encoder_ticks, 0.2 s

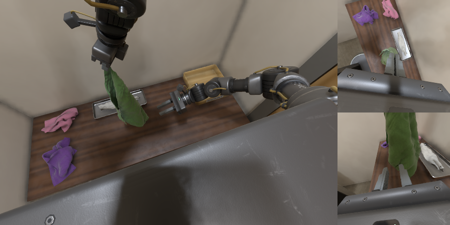R joints 45 42 -89 85 -14 33 37, 454 -103 170, 2 96 -29, 100 -2 0, 28. L joints 129 -15 -124 96 -71 26 67, 508 48 468, 24 39 -89, 85 -53 0, 2. Torso joints 945. Base. Camera 111 -22 820, 43 -16 -89, -34 -94 0
2562,2521,1031,3011,1887,2425,2466,28,3514,1873,634,3137,1239,2340,2812,2,945,0,0,2048

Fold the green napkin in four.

2522,2538,1033,3097,1953,2319,2486,28,3513,1873,634,3138,1239,2339,2813,3,945,0,0,2048
